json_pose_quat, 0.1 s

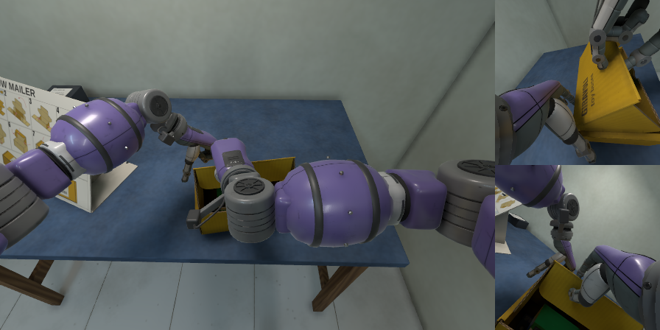R 495 54 187, 48 12 -87, 84 21 49, 7, tips 17 29 122, 17 59 122, 6 44 69, -10 40 61. L 561 112 101, -22 2 -98, -55 82 14, 67, tips 15 12 123, 16 -95 126, 6 -44 74, -10 -40 66. Base. Head 0 48. Camera 139 0 591, 67 0 -74, 0 -100 0
{"right": {"position": [0.495, 0.054, 0.187], "rotation": [0.159, 0.597, 0.761, 0.200], "gripper": 0.007, "thumb": [0.017, 0.029, 0.122], "index": [0.017, 0.059, 0.122], "middle": [0.006, 0.044, 0.069], "ring": [-0.010, 0.040, 0.061]}, "left": {"position": [0.561, 0.112, 0.101], "rotation": [0.103, 0.297, -0.948, -0.041], "gripper": 0.067, "thumb": [0.015, 0.012, 0.123], "index": [0.016, -0.095, 0.126], "middle": [0.006, -0.044, 0.074], "ring": [-0.010, -0.040, 0.066]}, "base": [0.000, 0.000, 0.000], "head": [0.001, 0.836]}

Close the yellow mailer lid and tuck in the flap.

{"right": {"position": [0.488, 0.053, 0.168], "rotation": [0.159, 0.596, 0.760, 0.202], "gripper": 0.000, "thumb": [0.016, 0.031, 0.122], "index": [0.016, 0.059, 0.123], "middle": [0.006, 0.044, 0.066], "ring": [-0.010, 0.041, 0.058]}, "left": {"rotation": [0.104, 0.296, -0.949, -0.042], "gripper": 0.066, "index": [0.017, -0.094, 0.126], "middle": [0.006, -0.044, 0.073], "ring": [-0.010, -0.040, 0.065]}}
